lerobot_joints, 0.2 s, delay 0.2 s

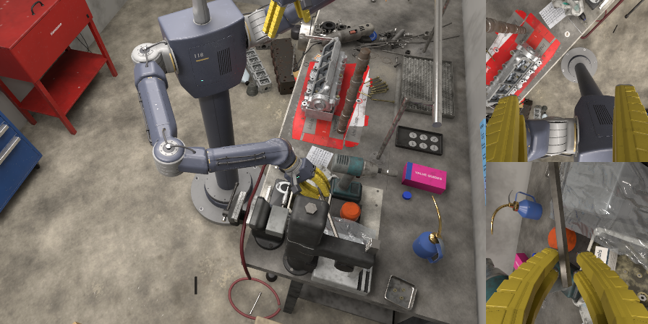R joints 88 11 -96 89 -145 57 -67, 718 153 1062, 58 49 -66, -30 -62 -72, 20. L joints 143 42 -83 113 -89 140 -142, 307 198 1454, 0 0 -100, 16 -99 0, 110. Camera 1148 -284 2149, -52 18 -84, 40 92 -5
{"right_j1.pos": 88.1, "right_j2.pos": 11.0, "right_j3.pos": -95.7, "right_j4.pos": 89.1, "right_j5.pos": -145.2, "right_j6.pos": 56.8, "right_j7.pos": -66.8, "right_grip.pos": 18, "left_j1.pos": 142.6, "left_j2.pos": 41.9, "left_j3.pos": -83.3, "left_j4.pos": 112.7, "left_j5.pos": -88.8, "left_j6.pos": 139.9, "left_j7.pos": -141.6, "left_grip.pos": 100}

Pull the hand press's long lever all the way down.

{"right_j1.pos": 87.3, "right_j2.pos": 10.6, "right_j3.pos": -99.3, "right_j4.pos": 87.1, "right_j5.pos": -145.1, "right_j6.pos": 52.5, "right_j7.pos": -73.5, "right_grip.pos": 17, "left_j1.pos": 142.5, "left_j2.pos": 41.9, "left_j3.pos": -83.4, "left_j4.pos": 112.6, "left_j5.pos": -88.8, "left_j6.pos": 139.9, "left_j7.pos": -141.6, "left_grip.pos": 100}
